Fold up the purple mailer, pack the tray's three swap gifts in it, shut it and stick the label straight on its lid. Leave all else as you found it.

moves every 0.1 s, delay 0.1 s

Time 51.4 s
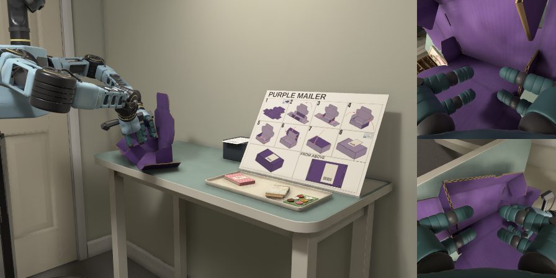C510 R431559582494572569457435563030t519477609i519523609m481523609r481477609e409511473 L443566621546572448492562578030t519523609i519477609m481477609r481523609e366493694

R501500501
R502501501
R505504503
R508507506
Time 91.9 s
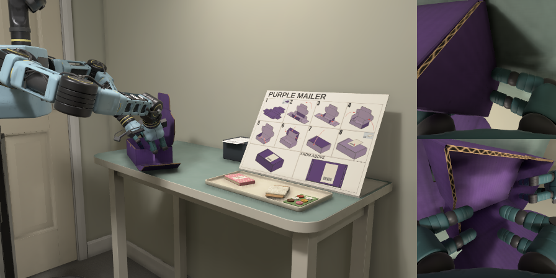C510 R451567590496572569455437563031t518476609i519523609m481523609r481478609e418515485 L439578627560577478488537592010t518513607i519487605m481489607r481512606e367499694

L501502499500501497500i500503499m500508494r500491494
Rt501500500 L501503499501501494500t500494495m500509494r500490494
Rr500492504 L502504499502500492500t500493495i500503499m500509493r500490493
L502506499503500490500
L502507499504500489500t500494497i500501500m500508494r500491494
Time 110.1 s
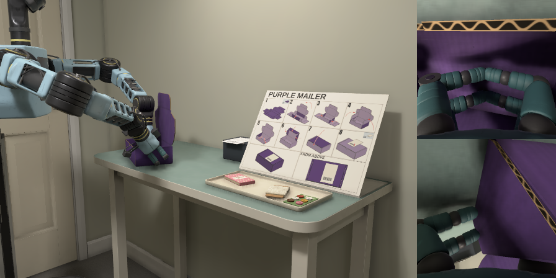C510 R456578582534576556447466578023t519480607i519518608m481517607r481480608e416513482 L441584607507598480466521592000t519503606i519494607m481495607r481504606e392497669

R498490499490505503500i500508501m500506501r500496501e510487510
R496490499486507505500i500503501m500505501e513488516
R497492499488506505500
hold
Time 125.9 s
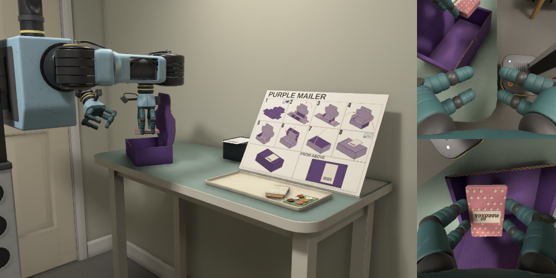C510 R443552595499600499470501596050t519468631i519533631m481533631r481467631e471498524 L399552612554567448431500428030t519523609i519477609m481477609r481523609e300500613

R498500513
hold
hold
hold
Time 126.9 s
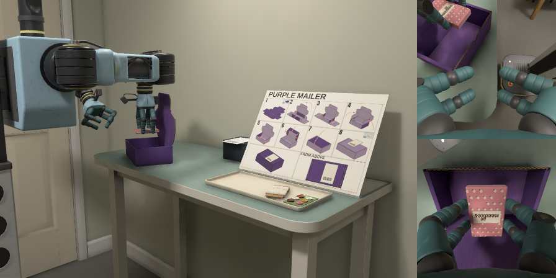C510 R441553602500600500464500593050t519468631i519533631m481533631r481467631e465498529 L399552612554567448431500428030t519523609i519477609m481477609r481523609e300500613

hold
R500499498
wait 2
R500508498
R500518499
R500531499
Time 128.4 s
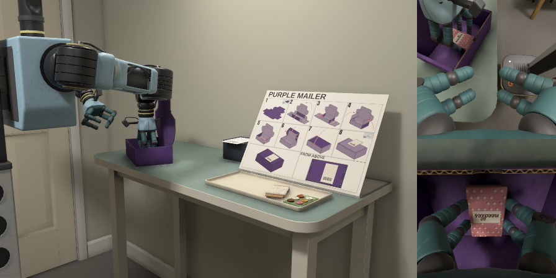C510 R442576602500600500464500593050t519468631i519533631m481533631r481467631e463510529 L399552612554567448431500428030t519523609i519477609m481477609r481523609e300500613

hold
hold
hold
Rt500509499i500485497m500485497r500514497
Rt500503499i500495499m500495499r500505499
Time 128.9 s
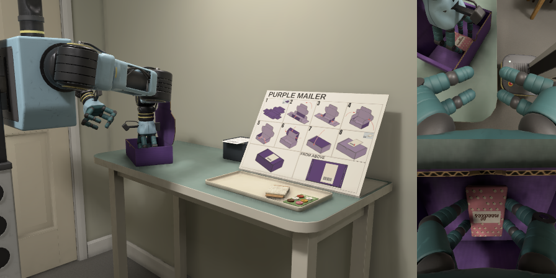C510 R442578602500600500464500593050t519467631i519533631m481533631r481467631e462511529 L399552612554567448431500428030t519523609i519477609m481477609r481523609e300500613

Rt500499500i500501500m500501500r500499500
Rt500497500i500503500m500503500r500497500
Rt500495500i500505500m500505500r500495500
Rt500494500i500506500m500506500r500494500
Ri500506500r500494500
Rt500498500i500503500m500502500
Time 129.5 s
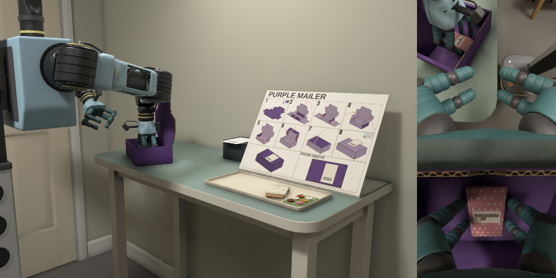C510 R442578602500600500464500593061t519461631i519539631m481539631r481462631e462511529 L399552612554567448431500428030t519523609i519477609m481477609r481523609e300500613

R500497498i500501500r500498500
R500488498i500499500r500500501
R500475498r500501500e503484502
R500459498e505478501
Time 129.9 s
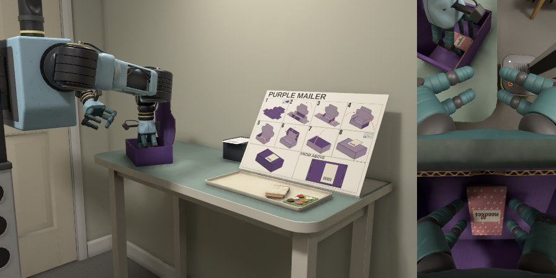C510 R442576602500600500464500593064t519460631i519540631m481540631r481460631e463509529 L399552612554567448431500428030t519523609i519477609m481477609r481523609e300500613

R501448497t500498501i500501500m500502500r500499500e507472499
R502442490500499500500r500498500
R505443479500498500500
R509454462499496500500i500501500
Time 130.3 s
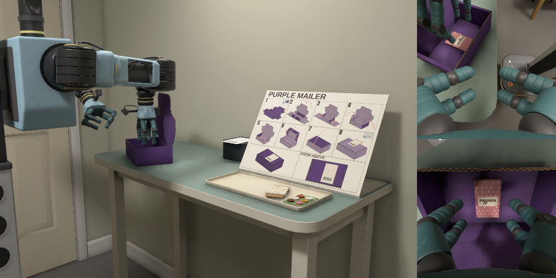C510 R442561601500600501463499593066t519458631i519540631m481541631r481459631e465503528 L399552612554567448431500428030t519523609i519477609m481477609r481523609e300500613

R512468446499495500500
R515481434499494500500
R517489429499494501500
R520493427499493501500e537497441
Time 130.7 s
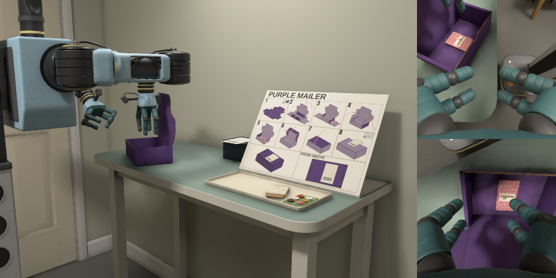C510 R446551585500600501458499591067t519458632i519541631m481542631r481459631e477497517 L399552612554567448431500428030t519523609i519477609m481477609r481523609e300500613

R523495428498492501500
R530496431498491500500
R537498435498490500500
R546500441498488500500
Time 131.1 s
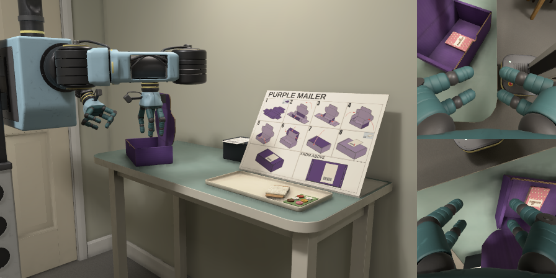C510 R454549563500600501451499587067t519458632i519541631m481542631r481459631e488497497 L399552612554567448431500428030t519523609i519477609m481477609r481523609e300500613

R552501447498487500500
R557502452499486500500
R559503454499486500500e501500440
R561503455499486500500e496498444
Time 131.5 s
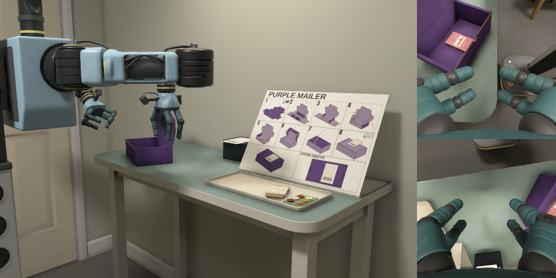C510 R470549547499600501439499579067t519458632i519541631m481542631r481459631e493498476 L399552612554567448431500428030t519523609i519477609m481477609r481523609e300500613

R561503455499486499500
R562502456499486499500
R562502456499486499500
R562502456499485499500
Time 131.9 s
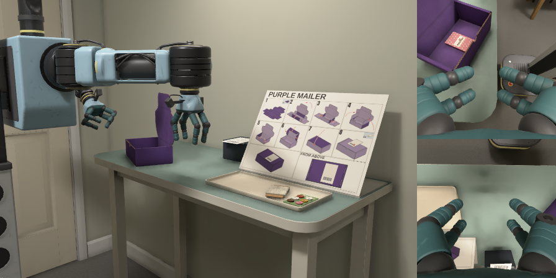C510 R489550534499600501428499569067t519458632i519541631m481542631r481459631e491497459 L399552612554567448431500428030t519523609i519477609m481477609r481523609e300500613

R561503456499485499500
R561503455499485499500
R561503455499486499500
R561503456500486499500
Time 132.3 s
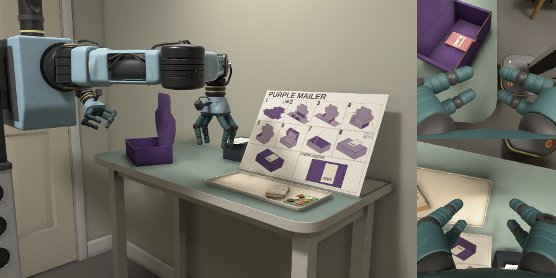C510 R511551519499600500416499555067t519458632i519541631m481542631r481459631e487498446 L399552612554567448431500428030t519523609i519477609m481477609r481523609e300500613

R561503456500486499500
R559505456500487499500
R557507456499489499500
R553510456499492499500e500499499
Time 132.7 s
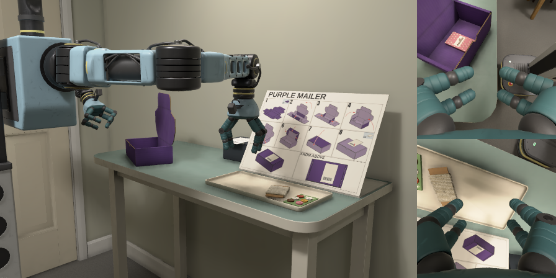C510 R527552507499600501410499543067t519458632i519541631m481542631r481459631e486498443 L399552612554567448431500428030t519523609i519477609m481477609r481523609e300500613

R548512458499495499500
R541513462
R533513468
R521509478
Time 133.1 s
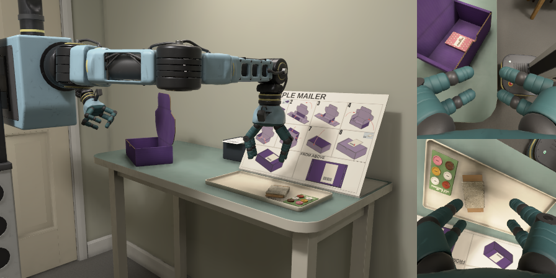C510 R543556494498600500408498538067t519458632i519541631m481542631r481459631e486499444 L399552612554567448431500428030t519523609i519477609m481477609r481523609e300499613

R511505487
hold
hold
hold
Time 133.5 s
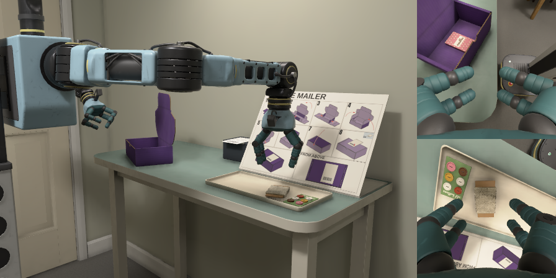C510 R546557491499600500407500538067t519458632i519541631m481542631r481459631e486499444 L399552612554567448431500428030t519523609i519477609m481477609r481523609e300499613

hold
hold
R499500500
hold
R498500501
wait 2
R499499499
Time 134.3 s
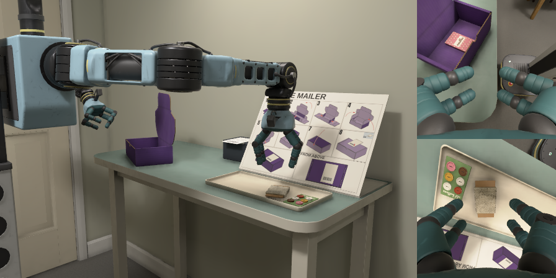C510 R546558491500600500407500538067t519458632i519541631m481542631r481459631e486499444 L399552612554567448431500428030t519523609i519477609m481477609r481523609e300499613

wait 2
R500510502
R502523504
R503536506
R503543507
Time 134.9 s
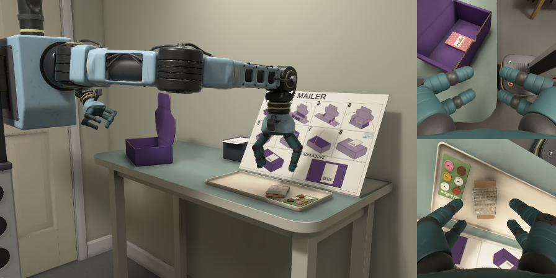C510 R547562492499600500407500538067t519458632i519541631m481542631r481459631e486500445 L399552612554567448431500428030t519523609i519477609m481477609r481523609e300499613

R502540505
R501534503
R500526501
R499520500
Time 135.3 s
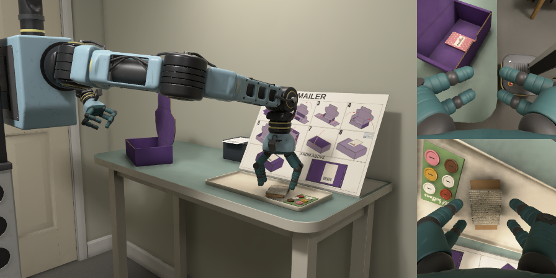C510 R548574493499600499407499538067t519458632i519541631m481542631r481459631e488503449 L399552612554567448431500428030t519523609i519477609m481477609r481523609e300499613

R499512500
hold
hold
hold
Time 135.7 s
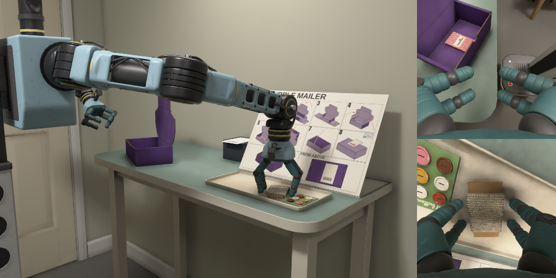C510 R548578494500600500408500538067t519458631i519541631m481542631r481459631e488505450 L399552612554567448431500428030t519523609i519477609m481477609r481523609e300499613

Rt500500499
Rt500511500i500488500m500488500r500512500
hold
Rt500512500i500488500m500488500r500512500
Rt500502500i500497500m500497500r500503500
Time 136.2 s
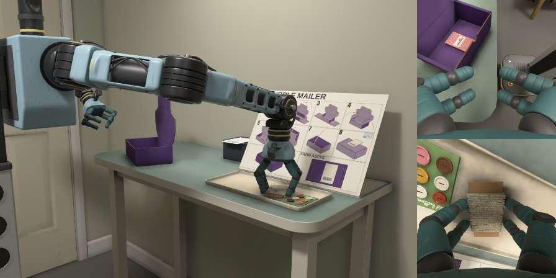C510 R548578494500600500408500538050t519467631i519533631m481534631r481466631e488505449 L399552612554567448431500428030t519523609i519477609m481477609r481523609e300499613

Rt500506498i500489498m500491498r500509498
Rt500511497i500482495m500484496r500517496
Rt500513497i500479495m500481496r500520496
Rm500482496r500518496
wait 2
R499498499
R499494499
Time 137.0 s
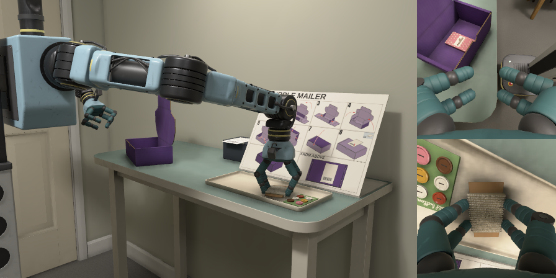C510 R548578494500600500408500538047t519469631i519531631m481531631r481468631e488505449 L399552612554567448431500428030t519523609i519477609m481477609r481523609e300499613

R499484499
R499471500
R499458500e499486494
R497448501e499483494
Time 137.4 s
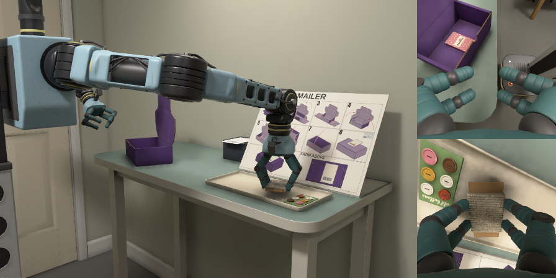C510 R548571494500600500408500538047t519469631i519531631m481531631r481468631e487503448 L399552612554567448431500428030t519523609i519477609m481477609r481523609e300499613

R489444507500501500500
R478446514500503500500
R463459524500506500500
R452472532500508501500
